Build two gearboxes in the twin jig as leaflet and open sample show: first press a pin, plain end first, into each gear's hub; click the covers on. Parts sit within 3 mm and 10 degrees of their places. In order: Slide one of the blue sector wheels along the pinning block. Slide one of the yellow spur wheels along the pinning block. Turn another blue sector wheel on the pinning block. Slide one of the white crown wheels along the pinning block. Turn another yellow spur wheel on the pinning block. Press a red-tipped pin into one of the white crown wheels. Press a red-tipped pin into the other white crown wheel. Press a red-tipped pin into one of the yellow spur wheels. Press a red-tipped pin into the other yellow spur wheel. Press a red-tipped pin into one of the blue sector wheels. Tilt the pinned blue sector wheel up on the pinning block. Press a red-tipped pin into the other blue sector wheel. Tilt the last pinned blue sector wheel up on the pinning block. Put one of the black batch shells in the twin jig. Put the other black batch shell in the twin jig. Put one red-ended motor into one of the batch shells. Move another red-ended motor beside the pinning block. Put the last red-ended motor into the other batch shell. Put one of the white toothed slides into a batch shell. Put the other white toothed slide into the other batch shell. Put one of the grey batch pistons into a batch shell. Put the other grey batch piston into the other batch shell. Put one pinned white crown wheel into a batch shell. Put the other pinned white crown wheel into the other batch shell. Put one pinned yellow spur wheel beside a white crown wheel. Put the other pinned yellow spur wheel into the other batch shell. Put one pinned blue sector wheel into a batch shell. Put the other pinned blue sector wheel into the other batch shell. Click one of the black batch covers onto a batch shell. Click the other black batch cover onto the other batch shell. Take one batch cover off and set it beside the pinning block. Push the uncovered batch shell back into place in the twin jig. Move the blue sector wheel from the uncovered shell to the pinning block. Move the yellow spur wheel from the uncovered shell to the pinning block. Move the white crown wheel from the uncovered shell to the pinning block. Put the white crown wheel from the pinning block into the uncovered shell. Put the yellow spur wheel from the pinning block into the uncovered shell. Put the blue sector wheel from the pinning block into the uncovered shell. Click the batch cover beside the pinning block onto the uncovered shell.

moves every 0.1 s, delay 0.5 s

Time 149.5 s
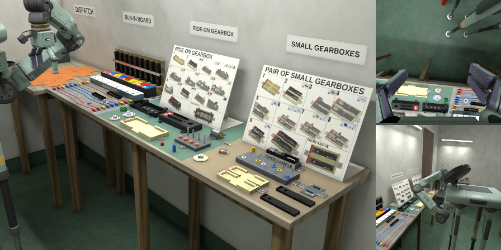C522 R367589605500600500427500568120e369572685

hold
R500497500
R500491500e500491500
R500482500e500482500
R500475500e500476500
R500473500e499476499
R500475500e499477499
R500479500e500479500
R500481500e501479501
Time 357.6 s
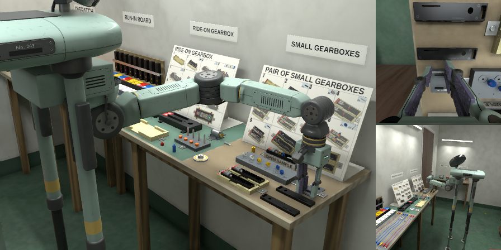C522 R586652500500600500435500576028e516592556

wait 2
R499488500
R495476501
R483467505499500499500
R469469508497500498500
R458478512496500498500
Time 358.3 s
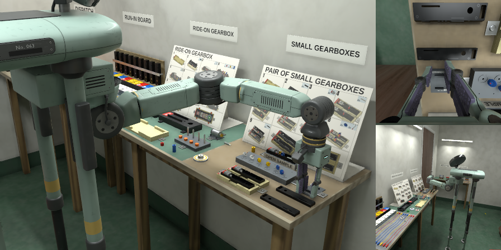C522 R586652500500600500435500576027e516592556

R452489514497500498500
R449497514497500498500
R448500513497500498500
R447501514496500499500
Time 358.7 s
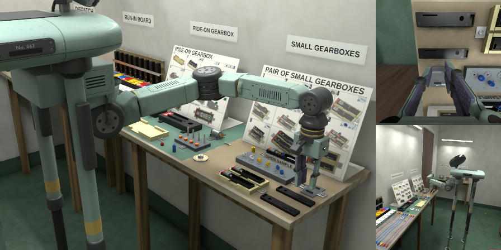C522 R582643501502600499435502576027e511586563

R448501514496500499500
R452506513497500499500
R456511511497500499500
R471516507498500499500
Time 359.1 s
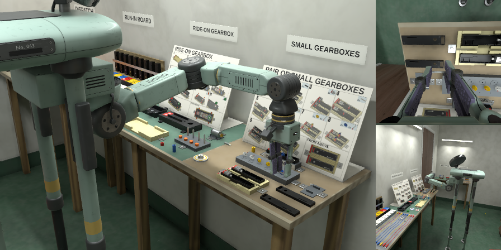C522 R562638506506600495436508576027e497584580

R487518503
R496513501
R499505500499500500500
R500500500
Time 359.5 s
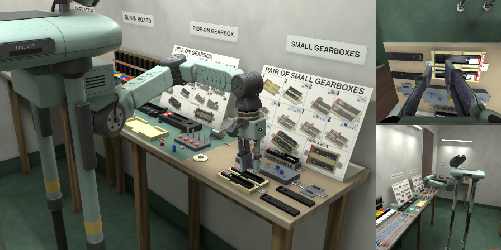C522 R541640512509599490436514576027e481586593

hold
hold
hold
hold
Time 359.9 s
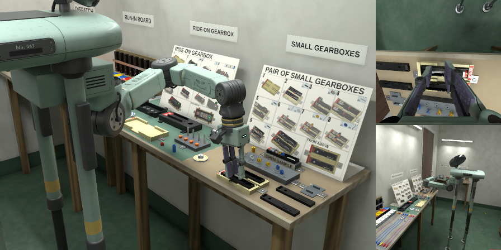C522 R535645513510599489436515575027e479589595

hold
R500501500
R500503500500499500500
R500504500
R500503500500499500500
R500504500500499500500
R500505500
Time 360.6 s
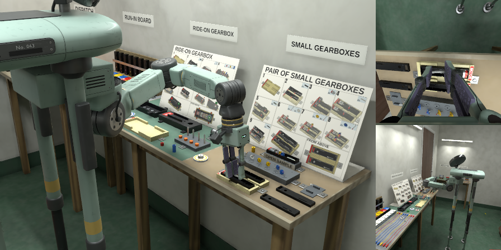C522 R535646513510599488436516575027e478589595

R500506500
R500504500
R500502500
hold
